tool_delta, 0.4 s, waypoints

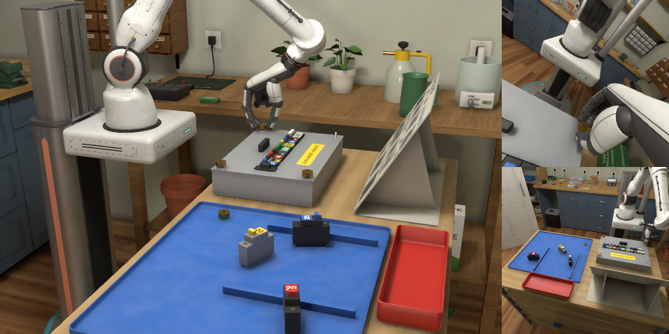R 29 503 1664, -1 100 0, -90 0 43, 21, tips 21 45 176, 34 87 178, 9 87 178, -14 57 94, -31 55 85. Base. Camera 599, -1 36 93, 100 2 0

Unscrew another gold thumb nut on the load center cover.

R500500501500499478483t501507498i499495499m500497499r500500496l501501496 B500500500
